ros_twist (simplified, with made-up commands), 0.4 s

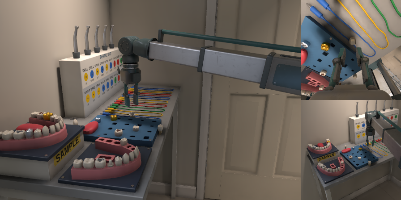R 809 -265 932, 0 0 -100, -70 -72 0, 28. Base. Camera 538 674 1241, 19 -94 -30, -98 -20 -1

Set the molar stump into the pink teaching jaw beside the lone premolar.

twist: {linear: {x: 0.001, y: -0.003, z: -0.035}, angular: {x: 0.00, y: 0.00, z: 0.00}}
gripper: {position: 0.028}
cmd_vel: {linear: {x: 0.000, y: 0.000}, angular: {z: 0.000}}
